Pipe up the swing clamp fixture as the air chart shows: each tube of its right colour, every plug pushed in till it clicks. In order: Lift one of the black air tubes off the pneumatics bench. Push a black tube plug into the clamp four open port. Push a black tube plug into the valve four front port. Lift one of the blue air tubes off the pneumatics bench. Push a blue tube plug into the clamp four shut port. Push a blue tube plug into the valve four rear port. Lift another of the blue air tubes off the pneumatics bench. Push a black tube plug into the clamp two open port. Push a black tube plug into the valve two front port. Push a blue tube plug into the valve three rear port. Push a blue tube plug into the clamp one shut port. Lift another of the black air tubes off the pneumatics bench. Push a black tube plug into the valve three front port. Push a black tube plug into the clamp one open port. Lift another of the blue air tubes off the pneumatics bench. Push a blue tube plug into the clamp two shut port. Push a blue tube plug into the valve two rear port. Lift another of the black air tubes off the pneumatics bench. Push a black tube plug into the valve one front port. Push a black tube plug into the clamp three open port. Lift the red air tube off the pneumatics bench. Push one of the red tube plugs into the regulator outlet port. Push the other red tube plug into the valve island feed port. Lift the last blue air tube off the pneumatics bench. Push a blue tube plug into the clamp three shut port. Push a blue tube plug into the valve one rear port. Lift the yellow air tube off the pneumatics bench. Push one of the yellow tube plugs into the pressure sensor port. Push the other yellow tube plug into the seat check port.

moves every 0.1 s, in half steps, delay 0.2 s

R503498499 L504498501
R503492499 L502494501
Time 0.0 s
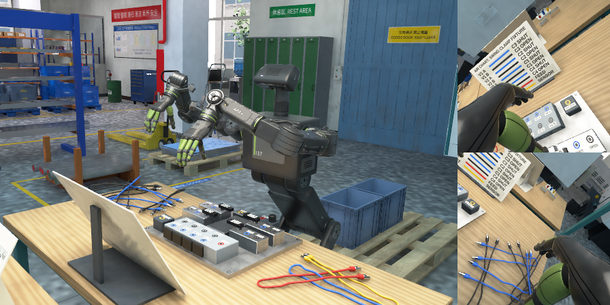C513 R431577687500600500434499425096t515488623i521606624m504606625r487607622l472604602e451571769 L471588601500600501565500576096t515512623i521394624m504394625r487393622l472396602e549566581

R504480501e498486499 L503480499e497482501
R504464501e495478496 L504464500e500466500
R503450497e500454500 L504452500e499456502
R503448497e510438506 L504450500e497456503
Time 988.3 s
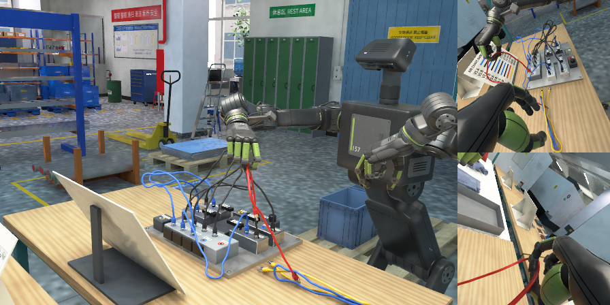C513 R512572504498594465519466408000t517541606i523549608m507545563r490543556l478542551e531553612 L593572493510597522591500458035t515478624i524428626m506428625r490460566l478461559e681547477

hold
R508490507498500499500
R523478513497498501500
R536468518495498502500e488488525
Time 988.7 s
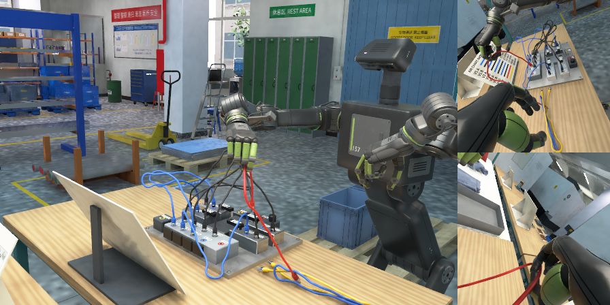C513 R513571504499594465519466408000t516541606i519549608m507545563r490543556l478542551e531553612 L593572493510597522591500458035t515478624i524428626m506428625r490460566l478461559e681547477

R541462520495496502500e489482528
R543460521496496500500
R544460519496496500500
R542462518496496500500
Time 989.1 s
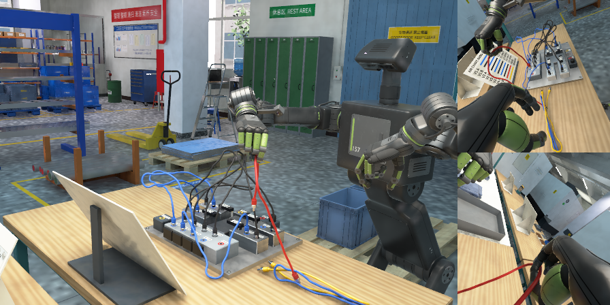C513 R521564508498592461522463410000t516541606i519549608m507545563r490543556l478542551e528550619 L593571493510597522591500458035t515478624i524428626m506428625r490460566l478461559e681547477

R542462518496496500500
R543464521496496500500
R544464524496496500500
R546466526496496500500
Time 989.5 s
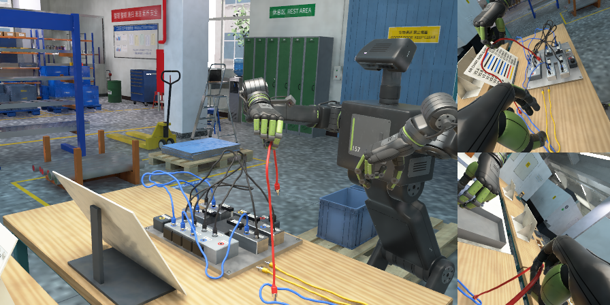C513 R530556511498591458525460412000t516540606i519549608m507545563r490543556l478542551e527547623 L593572493510597522591500458035t515478624i524428626m506428625r490460566l478461559e681547477

R545470528496496500500e496480520
R544470530495496502500
R543472532
R545474533496496500500
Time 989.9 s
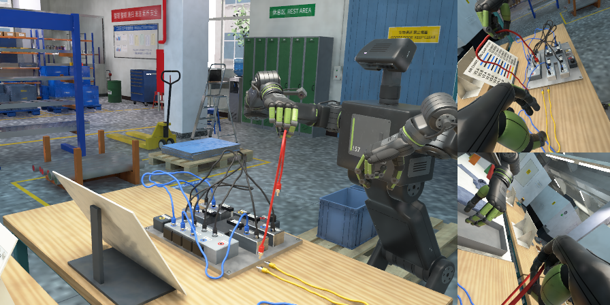C513 R540550516498589455528457414000t516540606i519549608m507545563r490543556l478542551e526543629 L593572493510597522591500458035t515478624i524428626m506428625r490460566l478461559e681547477

R545476534496496500500
R543476534496496500500
R540472535496496500500
R538466536496496500500
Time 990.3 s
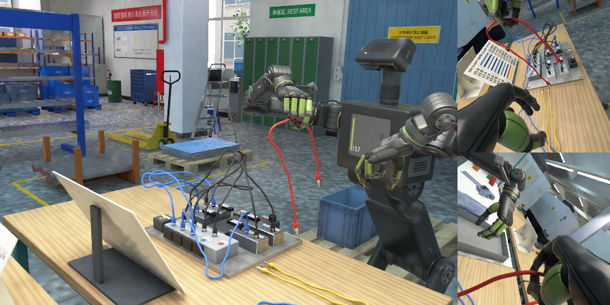C513 R549545522499588452530454416000t516540606i519549608m507545563r490543556l478542551e525541634 L593572493510597522591500458035t515478624i524428626m506428625r490460566l478461559e681547477

R530462538496496500500e502478522
R527460536496496500500
R522456537496496500500
R517458533497496501500
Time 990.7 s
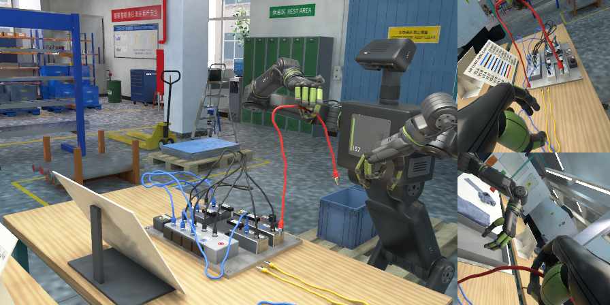C513 R556537529500586449533452419000t516540606i519549608m507545563r490543556l478542551e526537640 L593572493510597522591500458035t515478624i524428626m506428625r490460566l478461559e681547477

R511462528497496501500
R505472519
R505484510498498499500
R502494505
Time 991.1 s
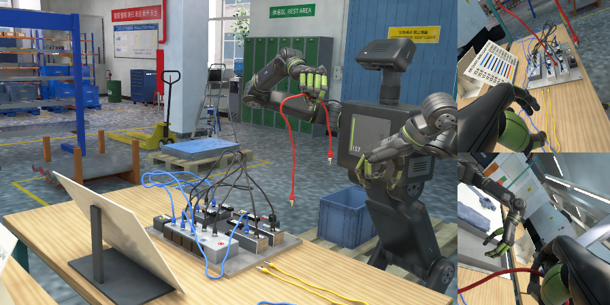C513 R559529535500585447535450421000t516540606i519549608m507545563r490543556l478542551e526534643 L593572493510597522591500458035t515478624i524428626m506428625r490460566l478461559e681547477

hold
hold
hold
hold
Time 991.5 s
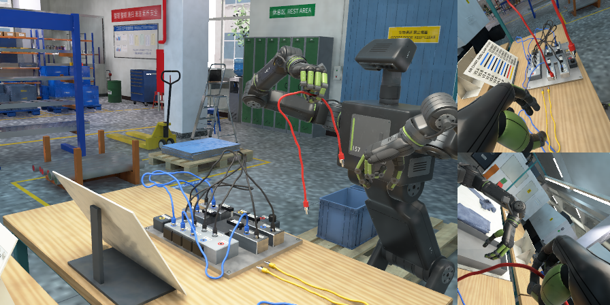C513 R559529535501584446535450421000t516540606i519549608m507545563r490543556l478542551e526535643 L593572493510597522591500458035t515478624i524428626m506428625r490460566l478461559e681547477

hold
hold
hold
hold
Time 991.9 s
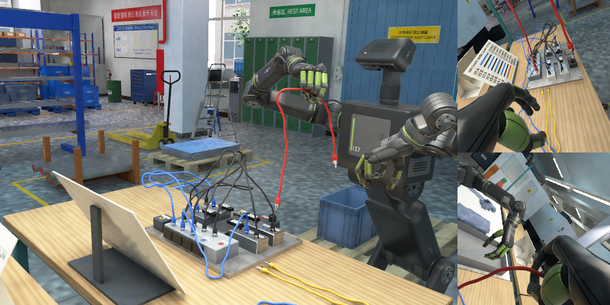C513 R559529535501584446535450421000t516540606i519549608m507545563r490543556l478542551e526535643 L593572493510597522591500458035t515478624i524428626m506428625r490460566l478461559e681547477

hold
hold
hold
hold
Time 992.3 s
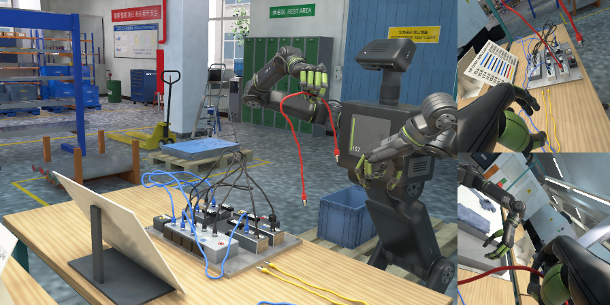C513 R559529535501584446535450421000t516540606i519549608m507545563r490543556l478542551e526535643 L593572493510597522591500458035t515478624i524428626m506428625r490460566l478461559e681547477

hold
hold
hold
hold
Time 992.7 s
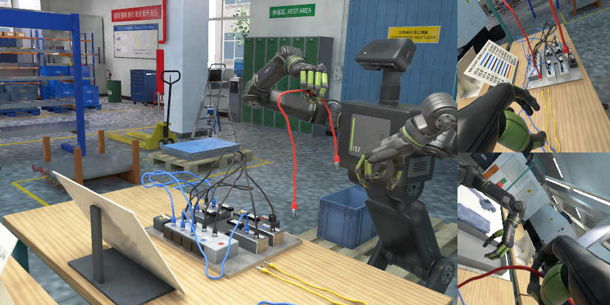C513 R559529535501584446535450421000t516540606i519549608m507545563r490543556l478542551e526535643 L593572493510597522591500458035t515478624i524428626m506428625r490460566l478461559e681547477

hold
hold
hold
hold
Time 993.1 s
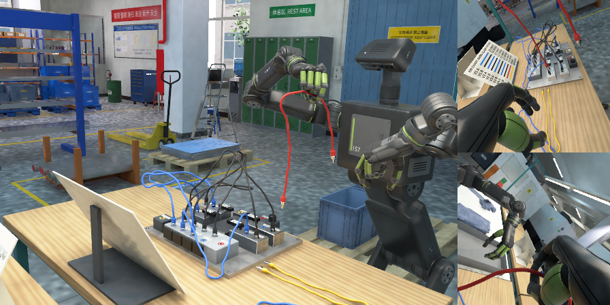C513 R559529535501584446535450421000t516540606i519549608m507545563r490543556l478542551e526535643 L593572493510597522591500458035t515478624i524428626m506428625r490460566l478461559e681547477

hold
hold
hold
hold
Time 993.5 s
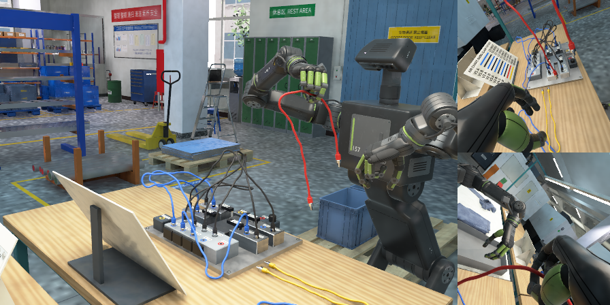C513 R559529535501584446535450421000t516540606i519549608m507545563r490543556l478542551e526535643 L593572493510597522591500458035t515478624i524428626m506428625r490460566l478461559e681547477

hold
hold
hold
hold
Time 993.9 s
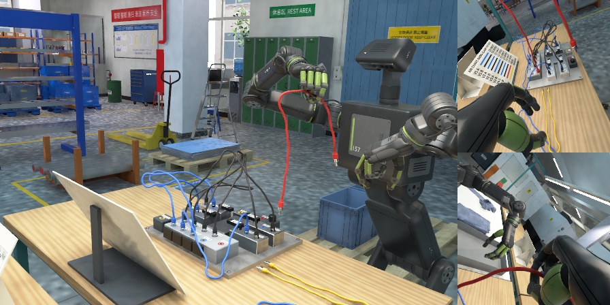C513 R559529535501584446535450421000t516540606i519549608m507545563r490543556l478542551e526535643 L593572493510597522591500458035t515478624i524428626m506428625r490460566l478461559e681547477

hold
hold
hold
hold
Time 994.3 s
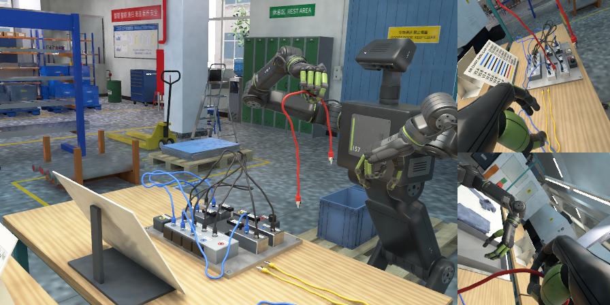C513 R559529535501584446535450421000t516540606i519549608m507545563r490543556l478542551e526535643 L593572493510597522591500458035t515478624i524428626m506428625r490460566l478461559e681547477

hold
hold
hold
hold
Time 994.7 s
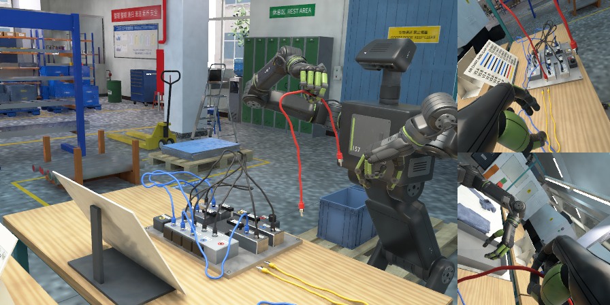C513 R559529535501584446535450421000t516540606i519549608m507545563r490543556l478542551e526535643 L593572493510597522591500458035t515478624i524428626m506428625r490460566l478461559e681547477

hold
hold
hold
hold
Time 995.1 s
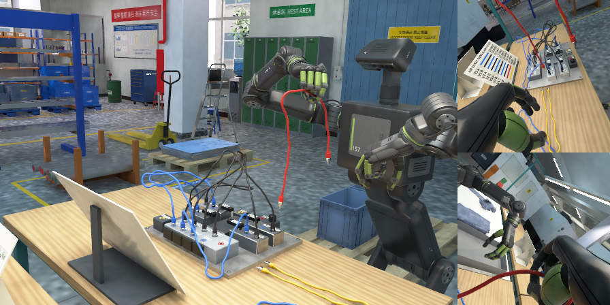C513 R559529535501584446535450421000t516540606i519549608m507545563r490543556l478542551e526535643 L593572493510597522591500458035t515478624i524428626m506428625r490460566l478461559e681547477

hold
hold
hold
hold
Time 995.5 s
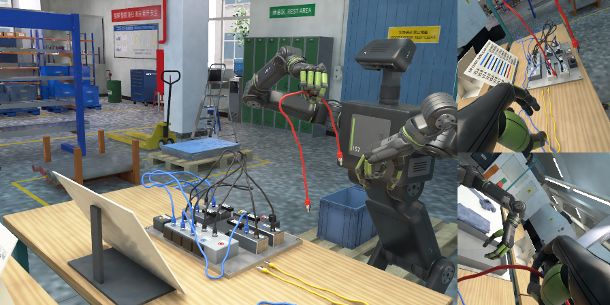C513 R559529535501584446535450421000t516540606i519549608m507545563r490543556l478542551e526535643 L593572493510597522591500458035t515478624i524428626m506428625r490460566l478461559e681547477

hold
hold
hold
hold
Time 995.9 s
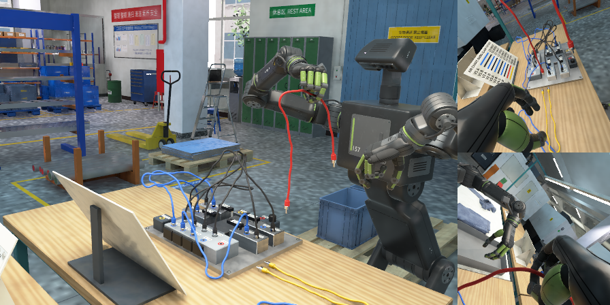C513 R559529535501584446535450421000t516540606i519549608m507545563r490543556l478542551e526535643 L593572493510597522591500458035t515478624i524428626m506428625r490460566l478461559e681547477

hold
hold
hold
hold
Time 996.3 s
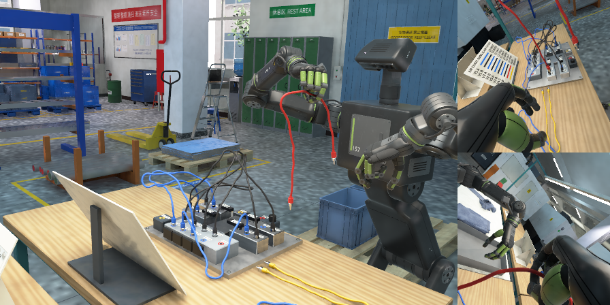C513 R559529535501584446535450421000t516540606i519549608m507545563r490543556l478542551e526535643 L593572493510597522591500458035t515478624i524428626m506428625r490460566l478461559e681547477

hold
hold
hold
hold
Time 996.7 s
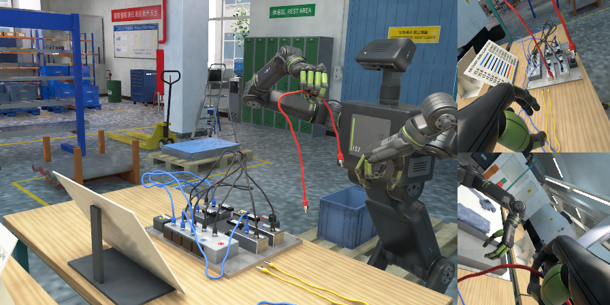C513 R559529535501584446535450421000t516540606i519549608m507545563r490543556l478542551e526535643 L593572493510597522591500458035t515478624i524428626m506428625r490460566l478461559e681547477

hold
hold
hold
hold
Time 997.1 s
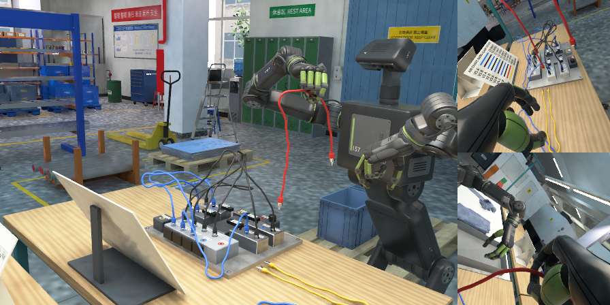C513 R559529535501584446535450421000t516540606i519549608m507545563r490543556l478542551e526535643 L593572493510597522591500458035t515478624i524428626m506428625r490460566l478461559e681547477

hold
hold
hold
hold
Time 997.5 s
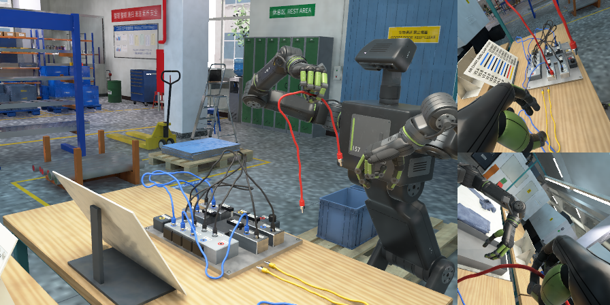C513 R559529535501584446535450421000t516540606i519549608m507545563r490543556l478542551e526535643 L593572493510597522591500458035t515478624i524428626m506428625r490460566l478461559e681547477

hold
hold
hold
hold
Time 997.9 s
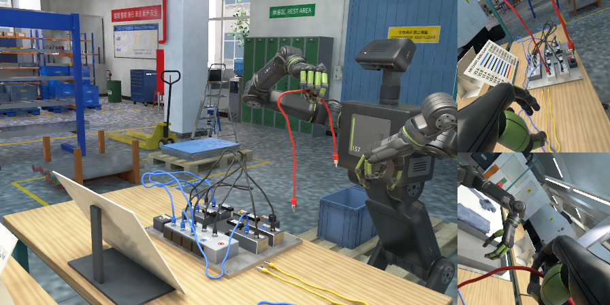C513 R559529535501584446535450421000t516540606i519549608m507545563r490543556l478542551e526535643 L593572493510597522591500458035t515478624i524428626m506428625r490460566l478461559e681547477

hold
hold
hold
hold
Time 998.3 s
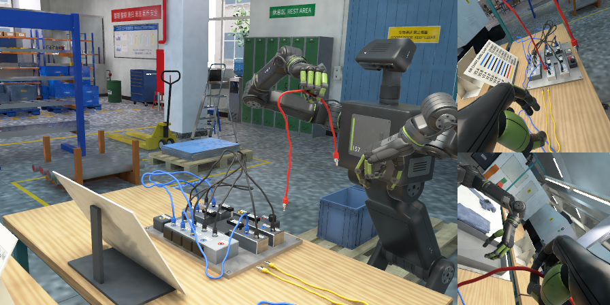C513 R559529535501584446535450421000t516540606i519549608m507545563r490543556l478542551e526535643 L593572493510597522591500458035t515478624i524428626m506428625r490460566l478461559e681547477

hold
hold
hold
hold
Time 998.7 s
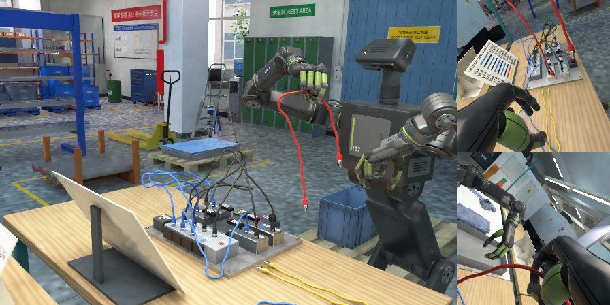C513 R559529535501584446535450421000t516540606i519549608m507545563r490543556l478542551e526535643 L593572493510597522591500458035t515478624i524428626m506428625r490460566l478461559e681547477

hold
hold
hold
hold
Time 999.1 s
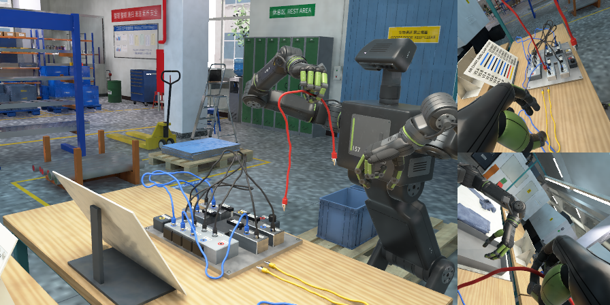C513 R559529535501584446535450421000t516540606i519549608m507545563r490543556l478542551e526535643 L593572493510597522591500458035t515478624i524428626m506428625r490460566l478461559e681547477

hold
hold
hold
hold
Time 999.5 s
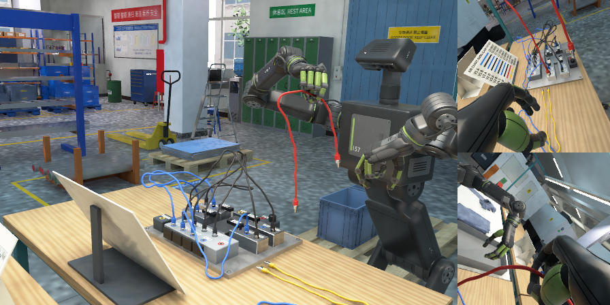C513 R559529535501584446535450421000t516540606i519549608m507545563r490543556l478542551e526535643 L593572493510597522591500458035t515478624i524428626m506428625r490460566l478461559e681547477

hold
hold
hold
hold
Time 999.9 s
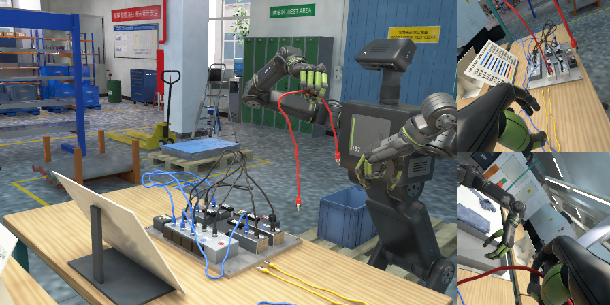C513 R559529535501584446535450421000t516540606i519549608m507545563r490543556l478542551e526535643 L593572493510597522591500458035t515478624i524428626m506428625r490460566l478461559e681547477

hold
hold
hold
hold
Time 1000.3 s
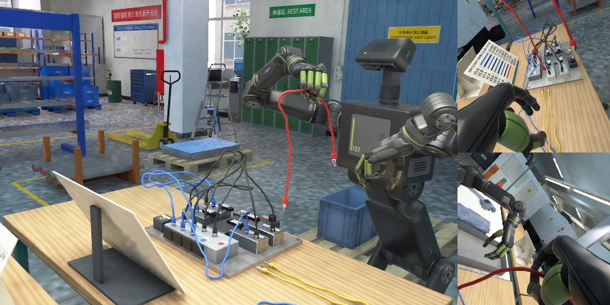C513 R559529535501584446535450421000t516540606i519549608m507545563r490543556l478542551e526535643 L593572493510597522591500458035t515478624i524428626m506428625r490460566l478461559e681547477

hold
hold
hold
hold
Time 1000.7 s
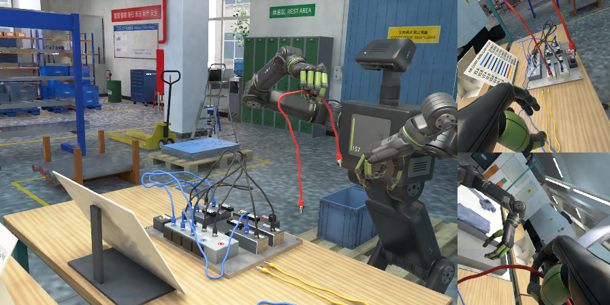C513 R559529535501584446535450421000t516540606i519549608m507545563r490543556l478542551e526535643 L593572493510597522591500458035t515478624i524428626m506428625r490460566l478461559e681547477

hold
hold
hold
hold
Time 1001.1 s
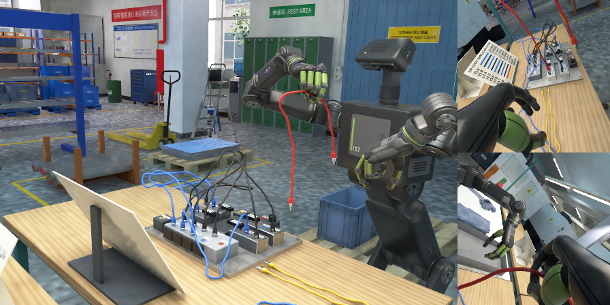C513 R559529535501584446535450421000t516540606i519549608m507545563r490543556l478542551e526535643 L593572493510597522591500458035t515478624i524428626m506428625r490460566l478461559e681547477

hold
hold
hold
hold
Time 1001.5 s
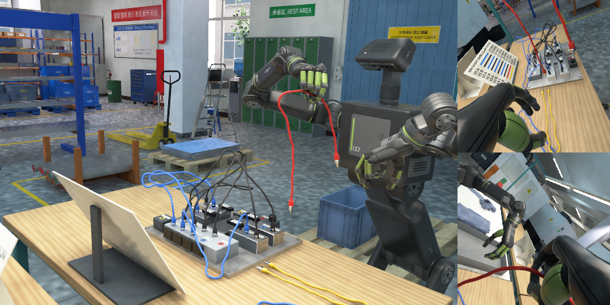C513 R559529535501584446535450421000t516540606i519549608m507545563r490543556l478542551e526535643 L593572493510597522591500458035t515478624i524428626m506428625r490460566l478461559e681547477

R500498506500498500500 L490502515500498500500
R499498508500496500500 L476508529500494500500
R497496514498494499500 L468510537500492500500
R497496518498492499500 L467510541500492500500
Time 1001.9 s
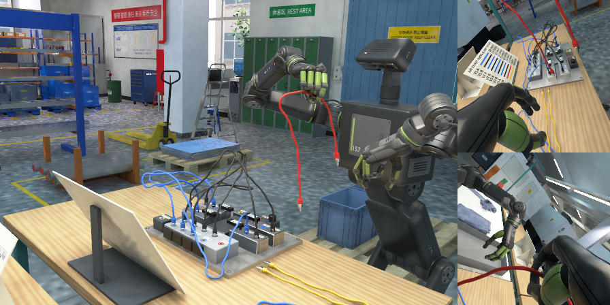C513 R559529535502585447536450422000t516540606i519549608m507545563r490543556l478542551e526535643 L591573496509597522591500459035t515478624i524428626m506428625r490460566l478461559e679546476

R498498521498490499500 L467510541500494500500
R498496523498488499500 L468510539500494500500
R497496525498486499500 L468512539500492500500
R497494529498484499500 L468512539502492501500
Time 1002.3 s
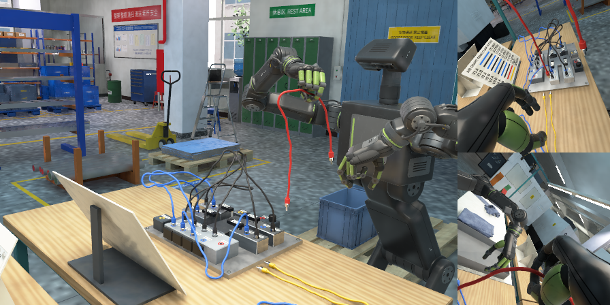C513 R558529539506584446542448425000t516540606i519549608m507545563r490543556l478542551e525539645 L583575504509597522593500464035t515478624i524428626m506428625r490460566l478461559e674544475

R496496533498482499500 L467510541502492501500e471484497
R494496536496480500500 L467510541500492500500
R494496536496478500500 L465510540499492502500
R494496536496478499500 L466512538499492502500
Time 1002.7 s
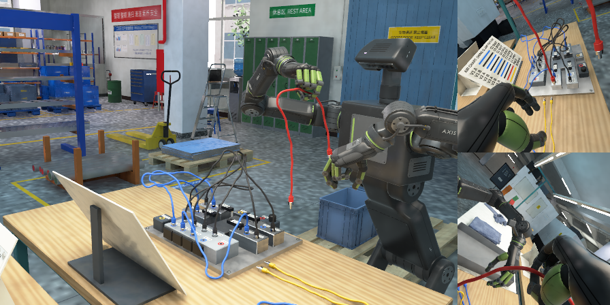C513 R558528545513582445551447433000t516540606i519549608m507545563r490543556l478542551e524544647 L576578512508597524595500470035t515478624i524428626m506428625r490460566l478461559e668541475

R495494535498480499500e499514504 L468510539500492500500
R495494535498480499500e499512508 L468510539500494500500
R494494536498478499500 L468512539500494500500
R494496536496478499500 L468512539500492500500
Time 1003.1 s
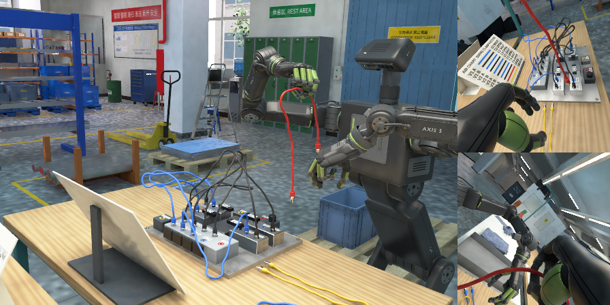C513 R557527552522581446561445443000t516540606i519549608m507545563r490543556l478542551e523549648 L568581520506597524597500475035t515478624i524428626m506428625r490460566l478461559e659539474

R496496533498482499500 L467510541499492502500
R495496528498484499500 L467510541501492503500e456482509
R497494525498484499500 L468512539502492501500e453482510
R498496523498486499500 L468510537500492500500e451484511
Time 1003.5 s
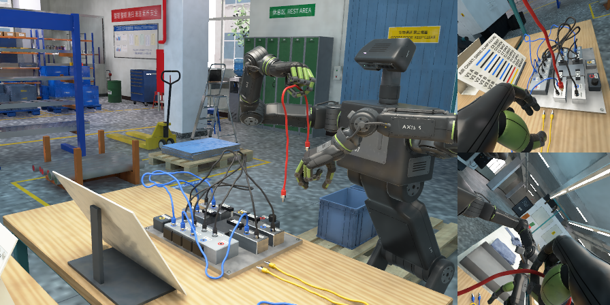C513 R555527559531580448568443453000t516540606i519549608m507545563r490543556l478542551e523552648 L560584528505597525598500481035t515478624i524428626m506428625r490460566l478461559e650535476

R499496519498490499500 L468510537500492500500e449482515
R499498514500492500500 L468512537500494500500
R499498513500492500500 L472510534499494502500
R501496509 L478506528499494502500
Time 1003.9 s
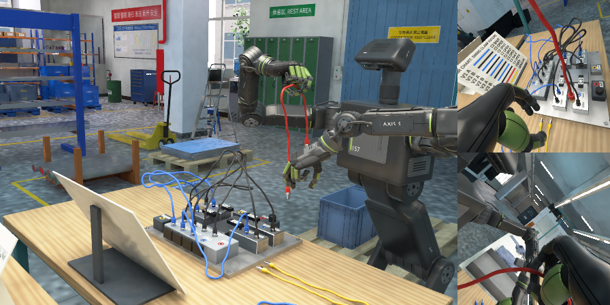C513 R555527563535579450571442460000t516540606i519549608m507545563r490543556l478542551e523554648 L553587536504597525599499486035t515478624i524428626m506428625r490460566l478461559e639532478

R502498505500498500500 L490502515
L498500506
L502498501502500501500
L504498501
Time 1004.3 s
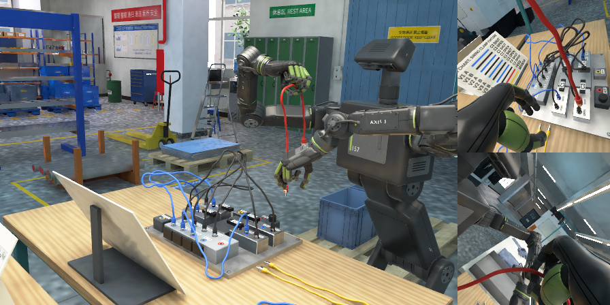C513 R555527564537579451572442462000t516540606i519549608m507545563r490543556l478542551e523554648 L549589540503597525599500489035t515478624i524428626m506428625r490460566l478461559e634531480

hold
hold
R502498501
R504498500
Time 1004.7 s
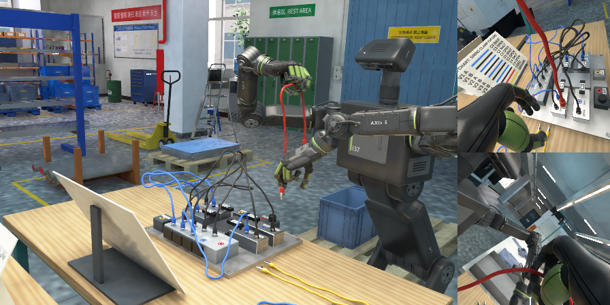C513 R555527564537579451572442462000t516540606i519549608m507545563r490543556l478542551e523554648 L550589540503597526599500489035t515478624i524428626m506428625r490460566l478461559e635531480

L502498501
hold
hold
hold
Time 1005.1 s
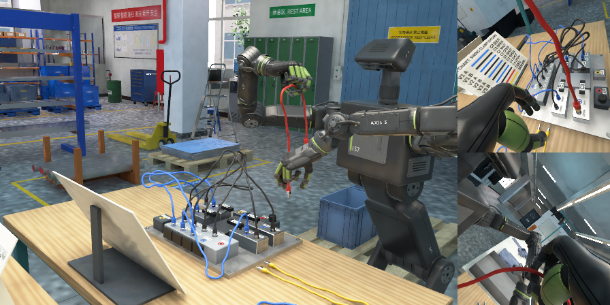C513 R555527564537579451572442462000t516540606i519549608m507545563r490543556l478542551e523554647 L550589540503597526599500489035t515478624i524428626m506428625r490460566l478461559e635531480

hold
hold
hold
hold
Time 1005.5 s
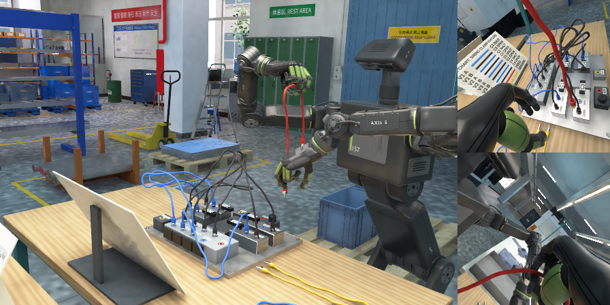C513 R555527564537579451572442462000t516540606i519549608m507545563r490543556l478542551e523554647 L550589540503597526599500489035t515478624i524428626m506428625r490460566l478461559e635531480

hold
hold
hold
hold
